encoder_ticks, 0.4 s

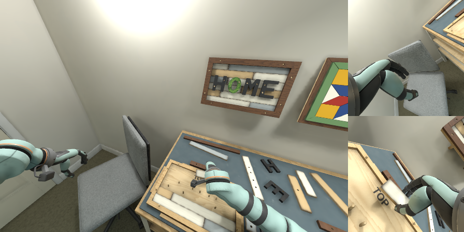R joints 28 33 -40 120 35 -115 101, 464 -164 75, 16 -8 -98, 96 -22 17, 30, tips 13 16 104, 18 58 105, 3 58 105. L joints 5 72 10 126 91 -89 50, 411 369 206, 0 0 -100, -98 17 0, 42, tips 13 -12 105, 18 -67 105, 4 -67 105. Torso joints 272. Base. Head 0 27. Camera 135 1 621, 84 0 -54, 0 -100 0
2370,2420,1592,3414,2448,738,3203,30,13,16,104,18,58,105,3,58,105,2103,2865,2167,3486,3087,1038,2618,42,13,-12,105,18,-67,105,4,-67,105,272,0,0,2048,2047,2357

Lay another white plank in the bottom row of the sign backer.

2488,2201,1528,3178,2337,676,3321,14,14,29,101,17,49,103,3,54,104,2103,2865,2168,3487,3088,1038,2618,42,13,-12,105,18,-67,105,4,-66,105,272,0,0,2048,2048,2358
